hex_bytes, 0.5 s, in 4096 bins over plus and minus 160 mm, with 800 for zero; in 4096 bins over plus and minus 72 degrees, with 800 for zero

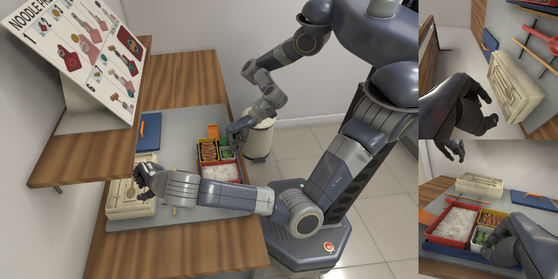R 57 672 592, -15 87 -46, -99 -15 5, 0, tips 16 41 124, 16 52 126, 6 45 63, -10 43 56, -22 42 51. L -221 584 378, -70 71 -7, 9 0 -100, 10, tips 15 -29 124, 15 -65 125, 6 -43 75, -10 -40 66, -21 -39 60. Base. Camera 1534, -4 72 70, 100 5 0

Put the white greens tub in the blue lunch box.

801801804800800800FEF7B26C48817C69138818008008008008008008008008007F4803938800800800E30800800800800800800800800800800800800800800800800800800
